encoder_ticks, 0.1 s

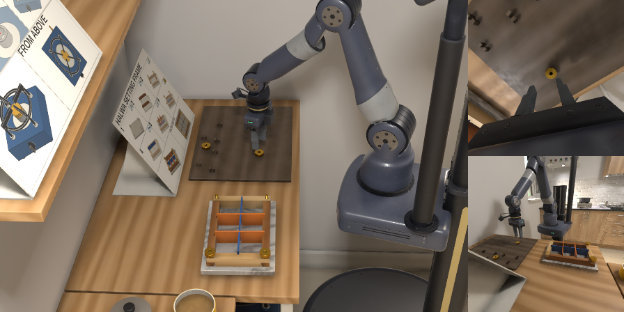R joints 5 31 101 0 47 0, 451 -37 929, 0 0 -100, -9 -100 0, 42. Torso joints 521. Base. Camera -82 1519 2138, 29 -74 -61, -94 -34 -4
2110,2406,3198,2047,2585,2048,42,521,0,0,2048

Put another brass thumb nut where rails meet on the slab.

2131,2439,3194,2046,2552,2009,42,521,0,0,2048
